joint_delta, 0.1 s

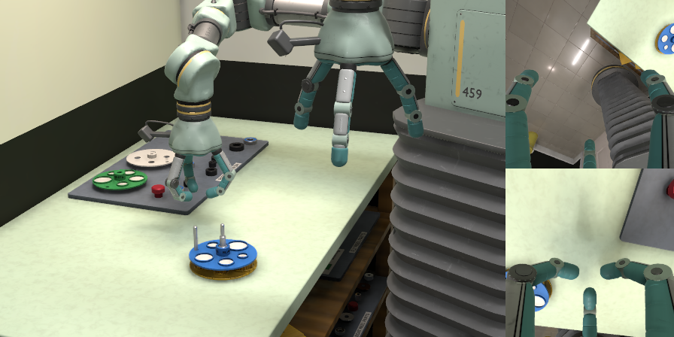R joints 100 80 -114 118 -122 92 5, 368 -430 862, 0 0 -100, -99 -10 0, 32, tips 0 -24 132, 21 12 132, -21 12 133. L joints 118 14 -99 78 -101 115 -66, 517 44 1122, 0 0 -100, 0 -100 0, 142, tips 0 82 147, 71 -41 147, -71 -41 147. Torso joints 337. Base. Camera 1269 656 1430, -65 -68 -34, -72 69 -1

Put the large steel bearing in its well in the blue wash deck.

R502585490463495497253499t500500500i500500500m501500500 B500500500
